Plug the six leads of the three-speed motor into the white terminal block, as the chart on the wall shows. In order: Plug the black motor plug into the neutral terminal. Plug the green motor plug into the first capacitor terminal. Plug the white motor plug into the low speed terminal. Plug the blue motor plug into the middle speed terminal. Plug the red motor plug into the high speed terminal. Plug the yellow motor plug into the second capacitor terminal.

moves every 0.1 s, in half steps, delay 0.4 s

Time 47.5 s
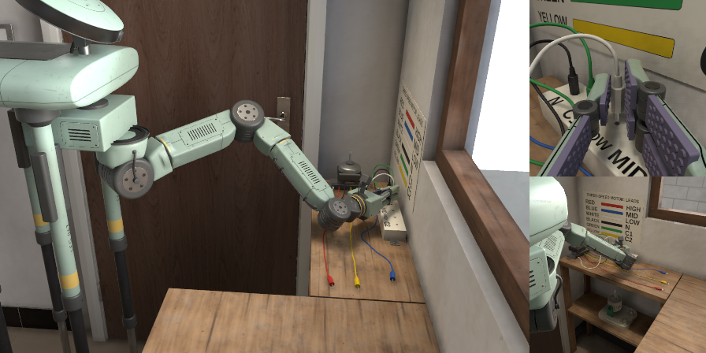C526 R593677592576505565565499424012e487627602

R500540500
R500540500
hold
R500518500
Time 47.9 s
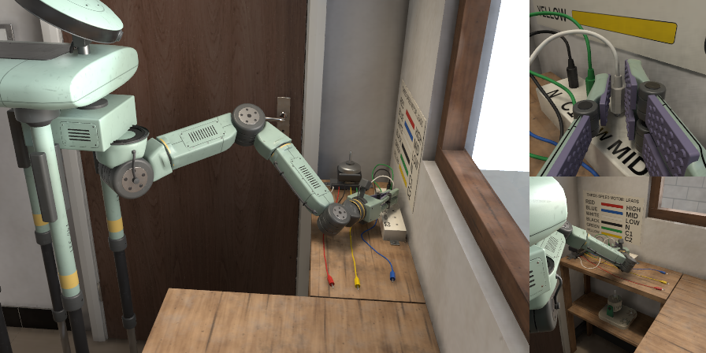C526 R593680592576503565565499424012e488630601

R500504500
R500498500
R500492500
hold
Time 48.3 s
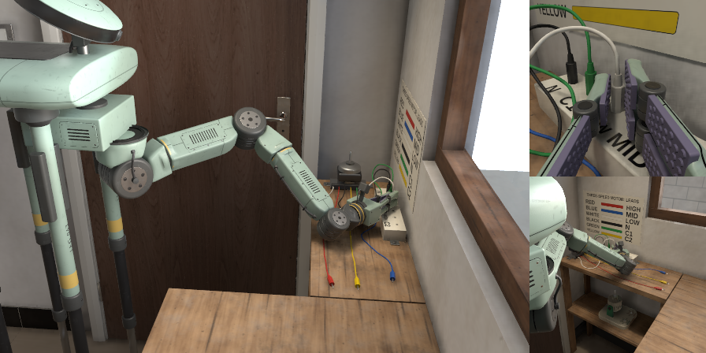C526 R592682592576501565565499424012e489632601

hold
R500492500500500500510
R500492500500500500508
hold
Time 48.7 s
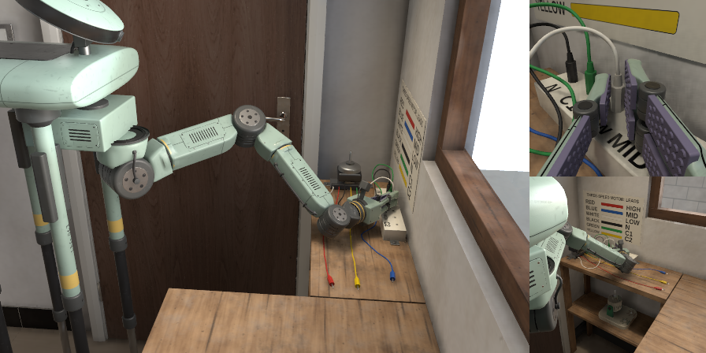C526 R593682592576505565565499424012e488631601

R499504502500500500500
R498502499
R488494488
R480486475498500503500e499480495
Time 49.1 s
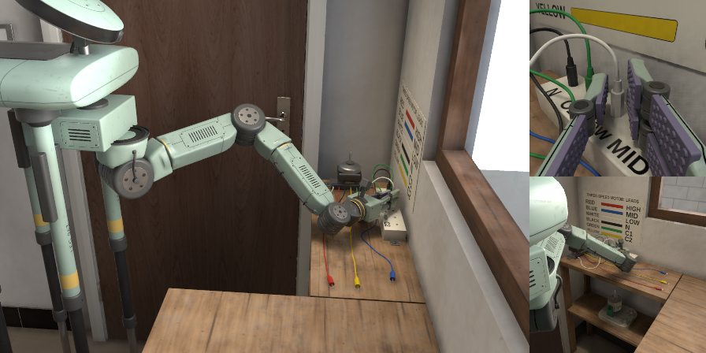C526 R593680592576505565565499424019e488630602

R476478458492496509500e500470488
R477470445486492515500
R481470438481488521500
R484476440476486525500
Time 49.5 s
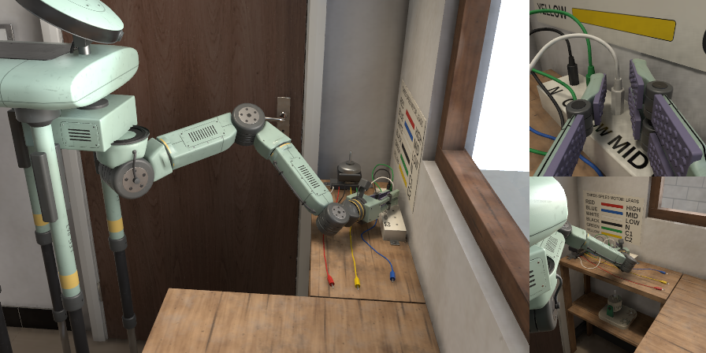C526 R591680590576505565565499424020e488630602

R489480443472484528500
R491482448473484526500
R492486449473484526500
R493488452472484525500
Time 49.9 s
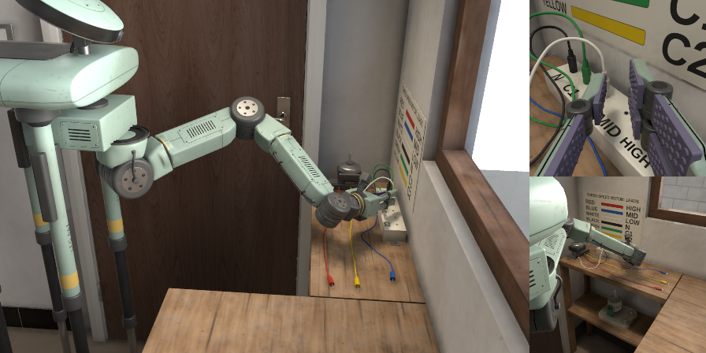C526 R587674579570521568570499428020e488624599

R493490452471484522500
R494490450471484522500e518500457
R493492448471484522500e518502453
R494492443469484521500e518502450
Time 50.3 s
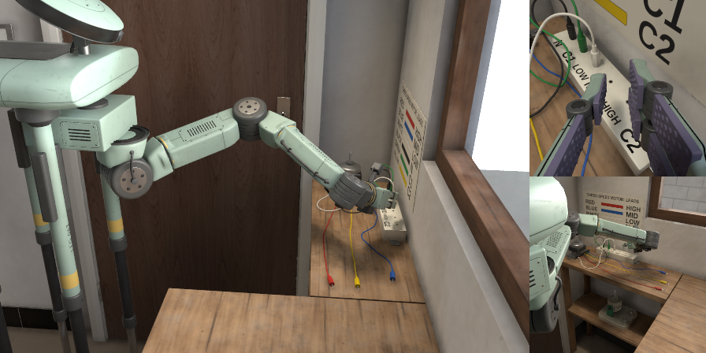C526 R585671568556546568577500437020e491622592

R495496441468484519500
R496496440468484519500
R495500441467484518500
R494502443468484516500
